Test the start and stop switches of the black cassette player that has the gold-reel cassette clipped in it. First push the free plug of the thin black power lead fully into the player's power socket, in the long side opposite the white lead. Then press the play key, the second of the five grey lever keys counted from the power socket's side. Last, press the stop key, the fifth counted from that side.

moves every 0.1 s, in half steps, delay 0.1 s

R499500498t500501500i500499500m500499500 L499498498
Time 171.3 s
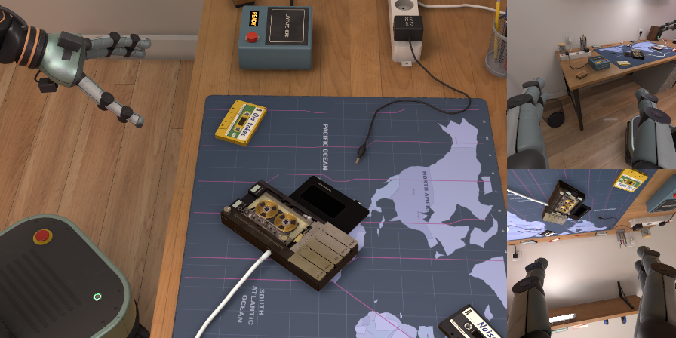C548 R446716490586551507497491600126t500425646i512574647m488574647e345643443 L381721669584528454451505413126t500575645i512426647m488426647e320658632

R520512496492504502500t500509500i500491500m500491500
R553530494479508506500t500512500i500488500m500488500
R568542496471508513500t500511500i500489500m500489500 L501498498
R563546502471504521500t500508499i500490499m500490499
R552544507474500525500t500506500i500489500m500489500
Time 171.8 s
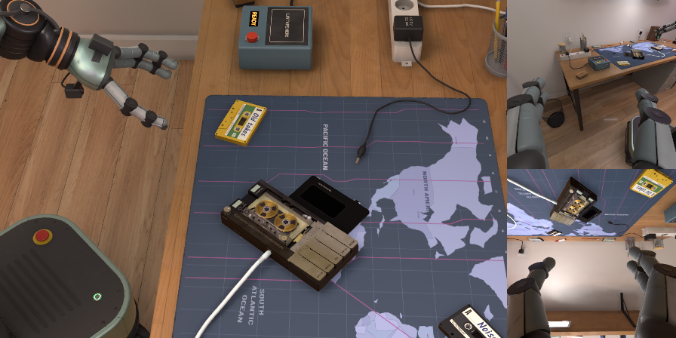C548 R458725490581558493502510600103t500439646i512559647m488559647e358657445 L381721669584528454451505413126t500575645i512426647m488426647e320658632

R543538512475496527500t500506500i500489500m500489500
R536532516477494528500t500506500i500495500m500495500
R533528519480492529500t500507500i500496500m500496500
R530524522482488531500t500504500i500500499m500500499
R528520525484484530500t500506501i500491500m500491500
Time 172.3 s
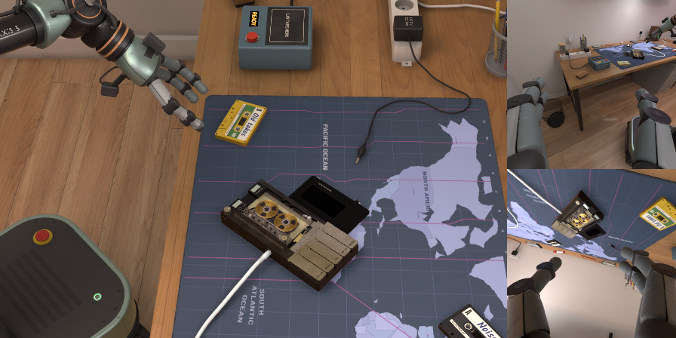C548 R468734495565575484490529595084t500448646i512549647m488549647e376670450 L381721669584528454451505413126t500575645i512426647m488426647e320658632

R525516526488482529500t500501500i500498500m500498500
R521512527490482528500t500503499i500497500m500497500
R516506526490480528500t500516499i500490500m500490500
R517502528492478528500t500501500i500502500m500502500
R515498529494476527500t500497500
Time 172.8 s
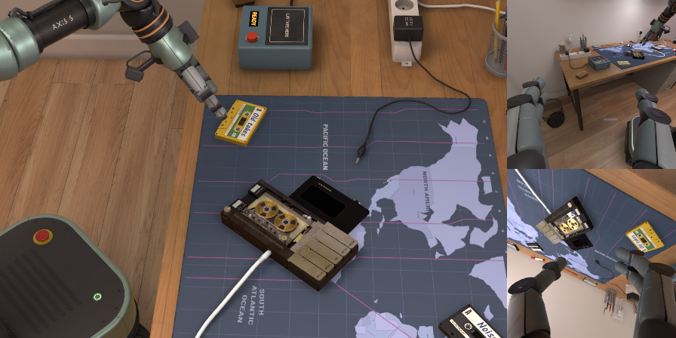C548 R473738503546588486464533587065t500458646i512541647m488541647e391675455 L381721669584528454451505413126t500575645i512426647m488426647e320658632

R514494527495474526500
R513492528495474525500
R513490528497474524500
R511484528499474523500
R508482527499474523500
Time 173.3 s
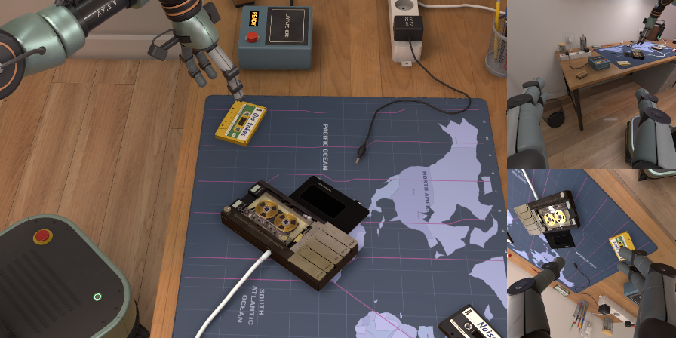C548 R477736511527596491437525573078t500452646i512547647m488547647e405677460 L381721669584528454451505413126t500575645i512426647m488426647e320658632

R508480525501472523500
R508476525502470520500
R508474525502470520500
R507472523502470520500
R506468521504470520500
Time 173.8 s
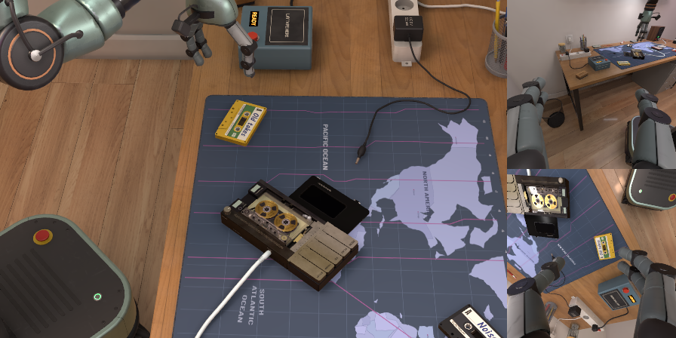C548 R478730519509600497415509552079t500452646i512547647m488547647e417676464 L381721669584528454451505413126t500575645i512426647m488426647e320658632

R506468519505470517500
R502476514504478513500
R500488506
R500496500
hold
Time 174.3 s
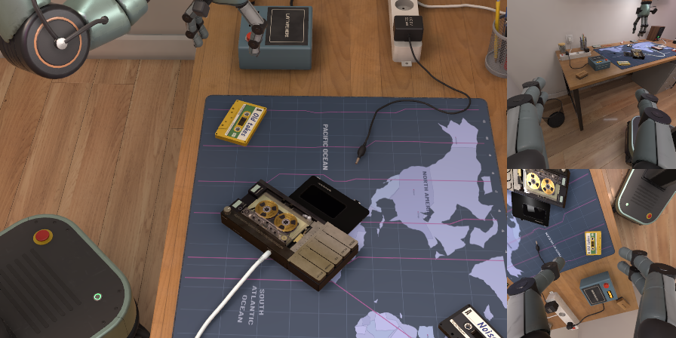C548 R479725522500600500408500538079t500452646i512547647m488547647e423675466 L381721669584528454451505413126t500575645i512426647m488426647e320658632

hold
hold
hold
R499500496
hold
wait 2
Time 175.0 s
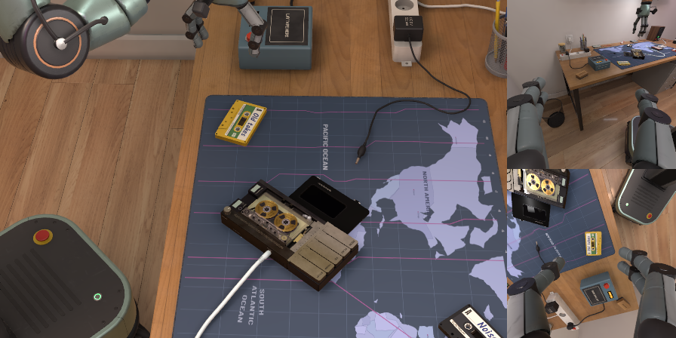C548 R479725522500600500408500539079t500452646i512547647m488547647e423675466 L381721669584528454451505413126t500575645i512426647m488426647e320658632

R498500499 L499500496e502502501
R498510499e501512502 L499510498e502512501
R499522498e501524502 L499522498e502524501
R499534498e501536502 L499532498e500536500
R499542498e501542502 L499542498e510534505
R499550498e497544503 L499550498e531520520
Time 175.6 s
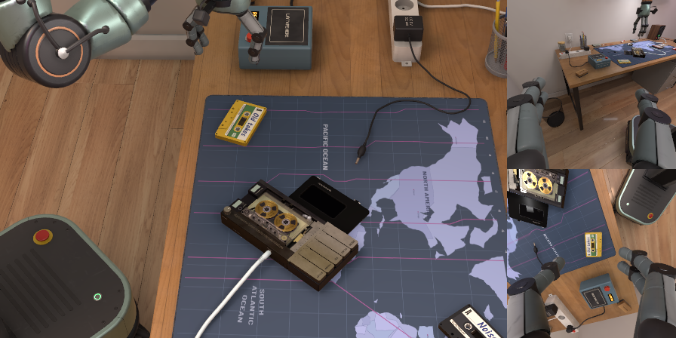C548 R479731522500600500408500539079t500452646i512547647m488547647e423683466 L381727669584528454451505413126t500575645i512426647m488426647e321665632

R499550498e497544503 L499546498e529520519
R499546498e499544502 L499544498e513532509
R499542498e501544502 L499540498e500542500
R498540499e501544502 L499540496e497546497
R498542499e501542502 L497542497e502540501
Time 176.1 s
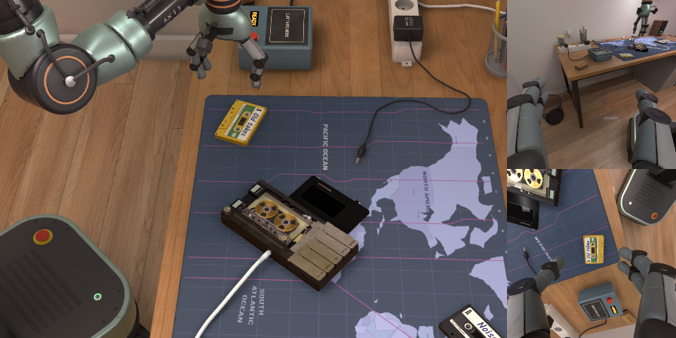C548 R479745522500600500408500539079t500452646i512547647m488547647e422695466 L382740669584528454451505413126t500575645i512426647m488426647e324675635

R499544498e501544502 L498542499e502540501
R499542498e502544501 L499540498e498546499
R499540498e501542502 L499540498e499544498
R499542498e501544502 L499542498e502542501
R499544498e501544502 L499542498e502542501
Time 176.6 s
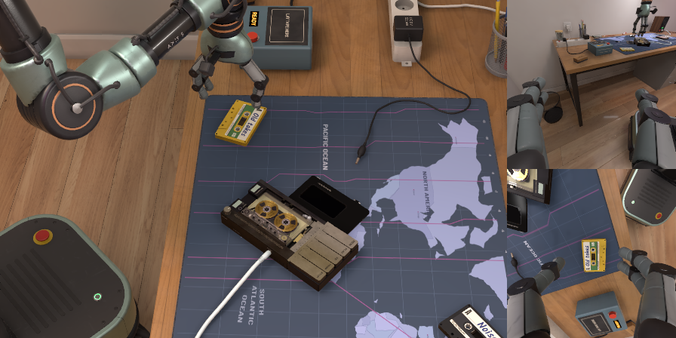C548 R479757522500600500408500539079t500452646i512547647m488547647e422707466 L381753669584528454451505413126t500575645i512426647m488426647e325686635

R499544498e501544502 L499542496e499546498
R499540498e501542502 L499540498e500542500
R499538498e502542499 L499538498e487554491
R499528498e504540499 L499526498e464568477
R498516499e504526499 L497514497e472546483
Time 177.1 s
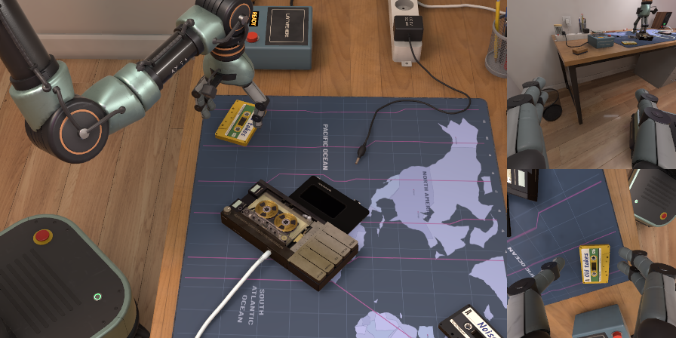C548 R479768522500600500408500539079t500452646i512547647m488547647e423719466 L382764669584528454451505413126t500575645i512426647m488426647e321701632

R498504499
L499498498
hold
hold
hold
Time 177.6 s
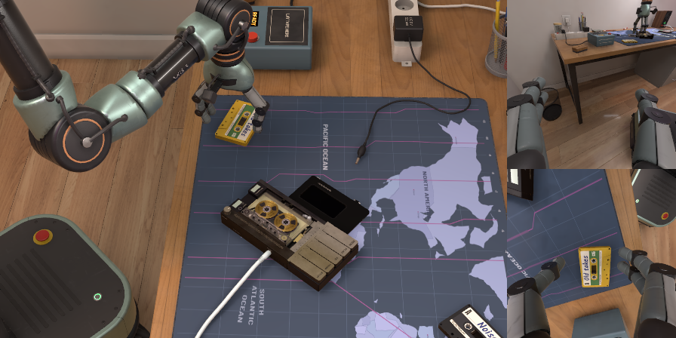C548 R479770522500600500408500539079t500452646i512547647m488547647e423720466 L381765669584528454451505413126t500575645i512426647m488426647e320703632

R497508503
R496518507
R496522507
R496522507
R497520505500502500500
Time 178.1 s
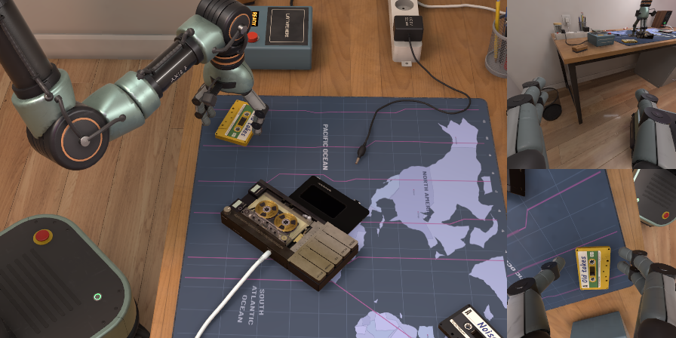C548 R478774524500600500408500539079t500452646i512547647m488547647e421721469 L381766669584528454451505413126t500575645i512426647m488426647e320703632

R498518501
R498516499
R499518496
R499518498
R499516498
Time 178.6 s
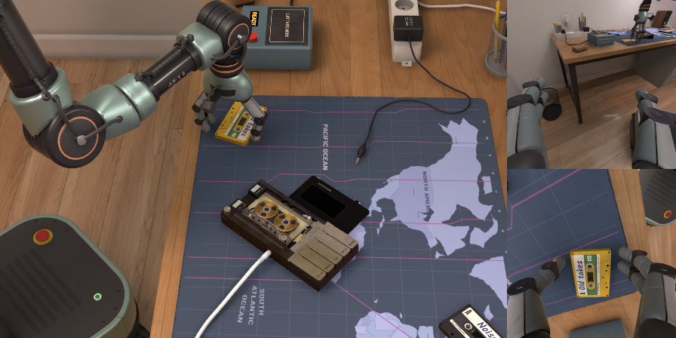C548 R478779524500600500408500540079t500452646i512547647m488547647e419722471 L381765669584528454451505413126t500575645i512426647m488426647e320703632

R499510498
hold
hold
hold
R499500498
R499498498
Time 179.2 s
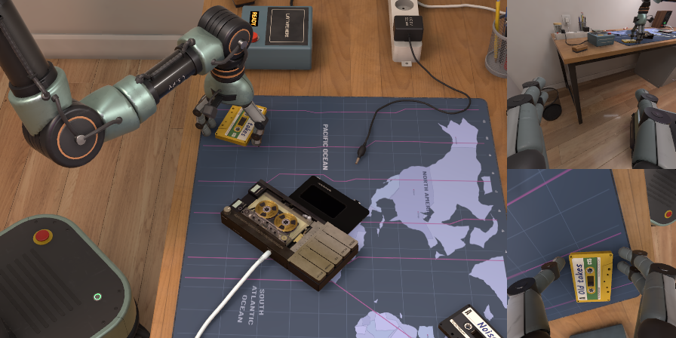C548 R478780524499600500408499540079t500452646i512547647m488547646e419722471 L381766669584528454451505413126t500575645i512426647m488426647e321703632

R499496498
hold
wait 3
Rt500505500i500496500m500496500
Rt500506500i500495500m500495500
Rt500505500i500495500m500495500
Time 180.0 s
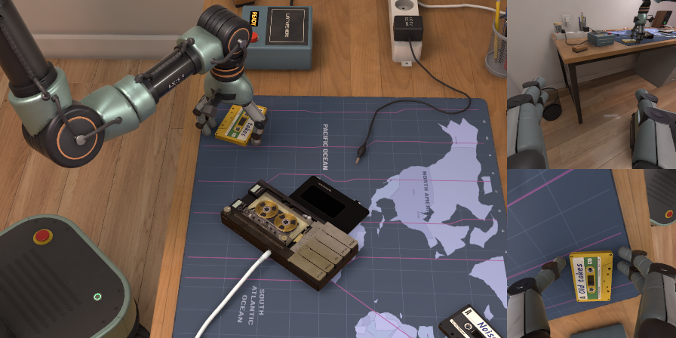C548 R478780524500600500408500540073t500455646i512545647m488545647e419722471 L381766669584528454451505413126t500575645i512426647m488426647e320703632

Rt500504500i500495500m500495500
Rt500504500i500495500m500495500
Rt500504500i500495500m500495500
Rt500505500i500495500m500495500
Rt500505500i500495500m500495500
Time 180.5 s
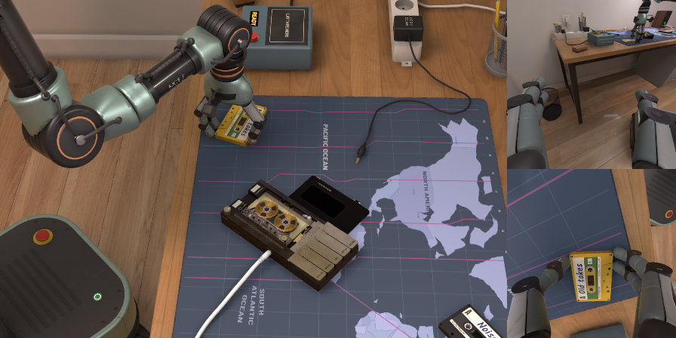C548 R478780524500600500408500540059t500461645i512538647m488538647e419722471 L381766669584528454451505413126t500575645i512426647m488426647e320703632

Rt500503500i500498500m500498500
Rt500508498i500494499m500494499
Rt500515497i500489498m500489498
Rt500516497i500488498m500488498
Rt500517497i500487498m500487498
hold
Ri500487498m500487498
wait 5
R499494498
R499488498
R499482498
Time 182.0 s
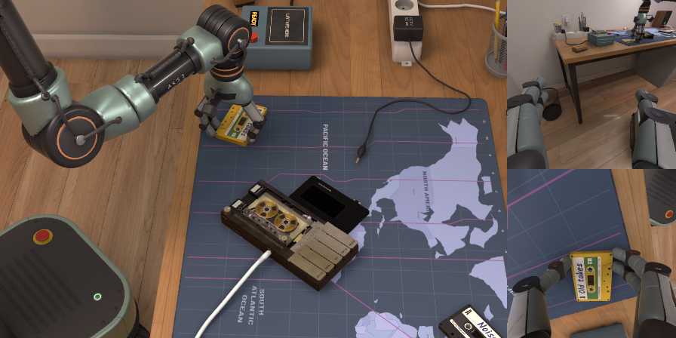C548 R478779524500600500408500540051t500467645i512535646m488535646e419722470 L381766669584528454451505413126t500575645i512426647m488426647e320703632

R499482498t500515497i500487498m500488498
R499484498
R499492498
hold
hold
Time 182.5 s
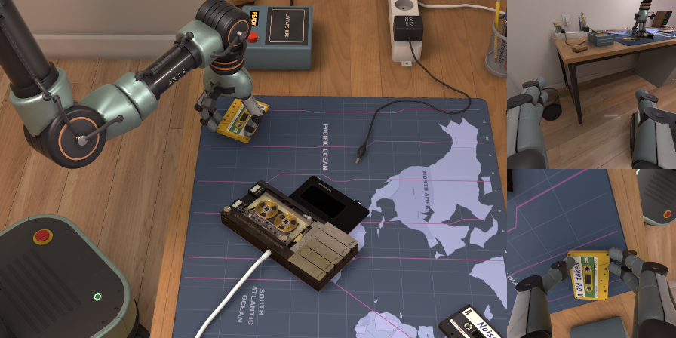C548 R478776524500600500408500540048t500467645i512532646m488532646e420722470 L381766669584528454451505413126t500575645i512426647m488426647e320703632

R499504498
R499510498i500489499
R499512498
R500510500
hold
hold
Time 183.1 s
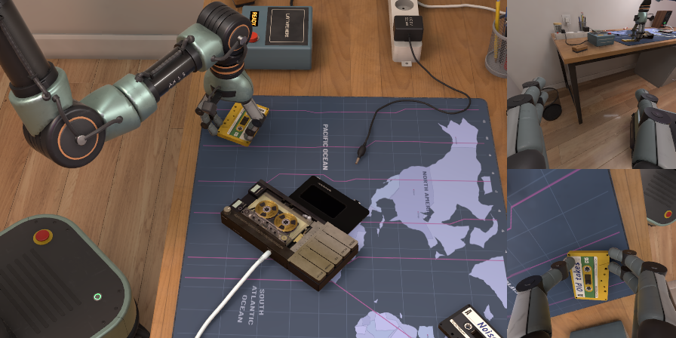C548 R478779524500600500408500540048t500467645i512532647m488532646e420722471 L381766669584528454451505413126t500575645i512426647m488426647e320703632

Rt500512497i500492498m500492499
R499502498t500504500i500497500m500497500
Rt500499500i500501500m500501500
Rt500498500i500502500m500502500
Rt500496500i500503500m500503500
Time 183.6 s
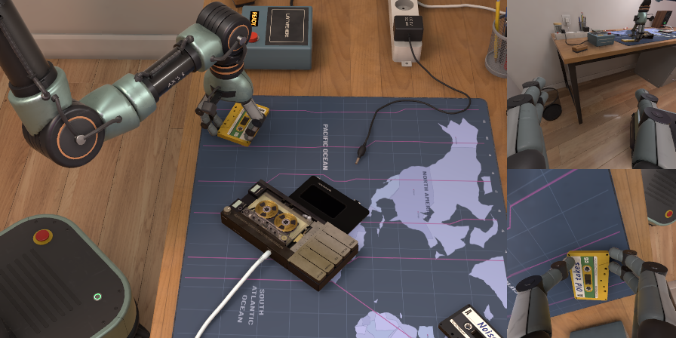C548 R478779524500600500408500540050t500466645i512534647m488534646e419722471 L381766669584528454451505413126t500575645i512426647m488426647e320703632

Rt500495500i500504500m500504500
Rt500486500i500510500m500510500
Rt500484500
Rt500485500i500507500m500507500
Rt500496500
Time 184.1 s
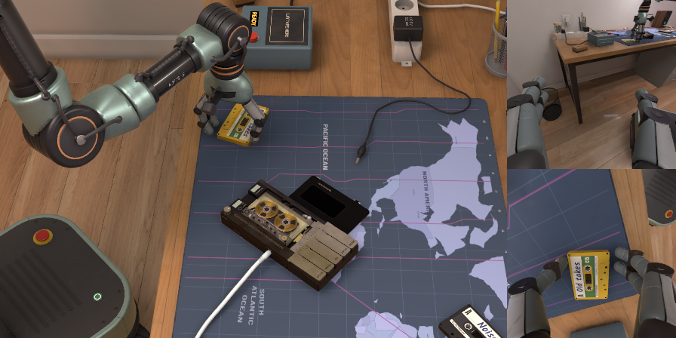C548 R478779524500600500408500540075t500451645i512544647m488543646e419722471 L381766669584528454451505413126t500575645i512426647m488426647e320703632

Rt500502500
Rt500504500
R499500498
hold
R499500498
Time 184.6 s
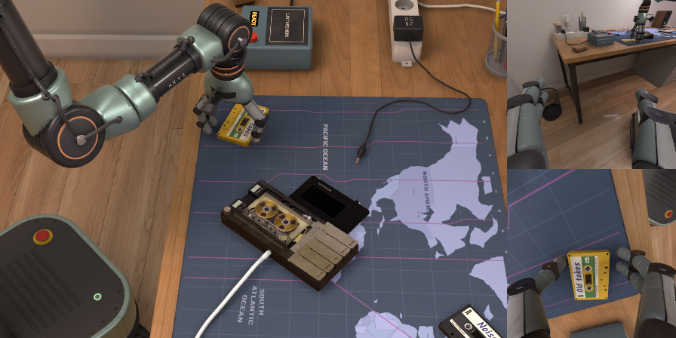C548 R478779524500600500408500540074t500453645i512545647m488545646e419722471 L381766669584528454451505413126t500575645i512426647m488426647e320703632

R498500499
hold
R499500498
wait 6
R500496500
hold
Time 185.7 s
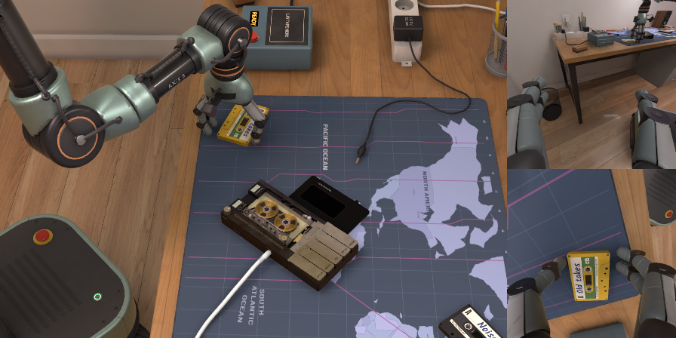C548 R478780524500600500408500540074t500453645i512545647m488545646e419722471 L381766669584528454451505413126t500575645i512426647m488426647e320703632

R498498499
hold
R499500498
R503502497502500501500
R506504498503500503500
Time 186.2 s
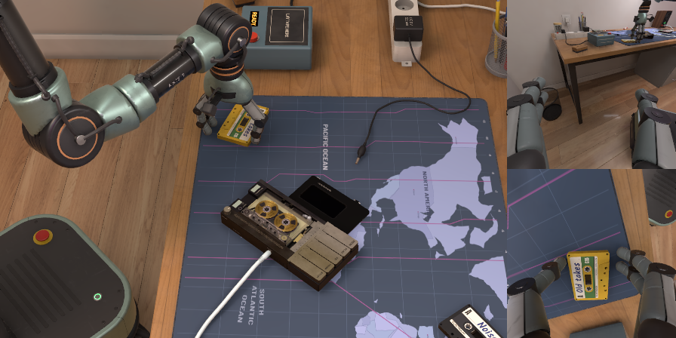C548 R478780524500600500408500540074t500453645i512545647m488545646e420722470 L381766669584528454451505413126t500575645i512426647m488426647e320703632

hold
R501500498
hold
hold
Rt500504500i500496500m500495500
Rt500505500i500495500
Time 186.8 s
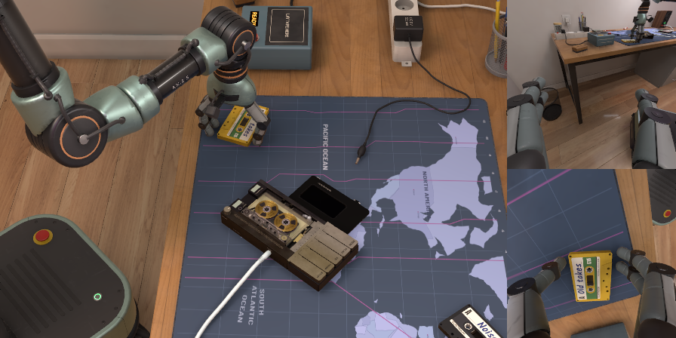C548 R479780524498600501408498540074t500453645i512545647m488545646e421722470 L381766669584528454451505413126t500575645i512426647m488426647e320703632

Rt500505500i500495500m500495500
Rt500505500i500495500m500495500
Rt500505500i500495500m500495500
Rt500505500i500495500m500495500
Rt500500501i500499500m500500501
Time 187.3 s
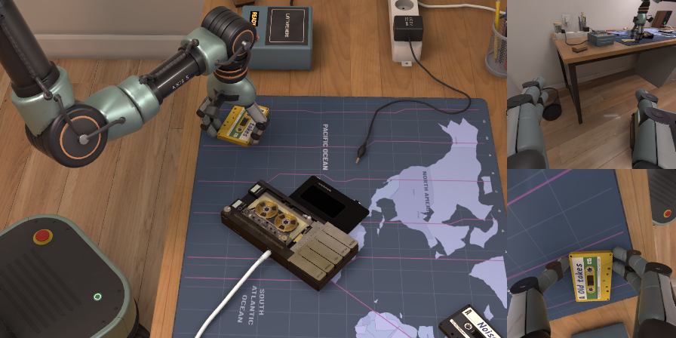C548 R479780524498600501408498540062t500459646i512538647m488538647e421722470 L381766669584528454451505413126t500575645i512426647m488426647e320703632

Rt500504500i500497500m500497500
Rt500509499i500494499m500493499
Rt500513498i500492499m500491499
Rt500512498i500492499
Rt500512498i500491499m500490499
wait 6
R499494498
R499488498
R500480500
R500478500
